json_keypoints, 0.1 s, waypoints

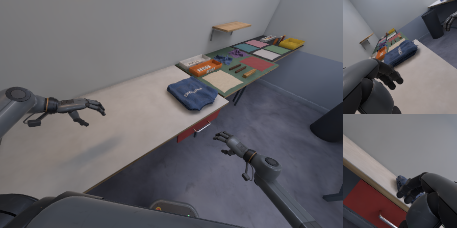R 468 -211 836, 43 39 -82, 60 56 58, 70, tips 17 4 124, 27 90 124, 6 90 125, -16 90 121. L 420 426 1010, 11 -24 -96, -72 65 -24, 70, tips 17 -4 124, 27 -90 125, 6 -90 125, -16 -90 121. Base. Head 9 49. Camera 128 12 1437, 65 10 -75, 15 -99 0
{"right": {"points": [416.9, -257.0, 933.9, 441.3, -235.8, 810.0, 494.7, -185.5, 861.6], "thumb": [16.6, 3.7, 123.5], "index": [27.5, 89.6, 124.4], "middle": [5.6, 90.1, 124.7], "ring": [-16.4, 89.6, 120.9]}, "left": {"points": [406.8, 454.4, 1125.3, 387.7, 455.0, 998.6, 452.4, 396.6, 1020.5], "thumb": [16.6, -3.6, 123.7], "index": [27.5, -89.8, 124.7], "middle": [5.6, -90.3, 124.9], "ring": [-16.5, -90.1, 121.3]}, "base": [0.0, 0.0, 0.000], "head": [0.150, 0.849]}

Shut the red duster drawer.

{"done": true}
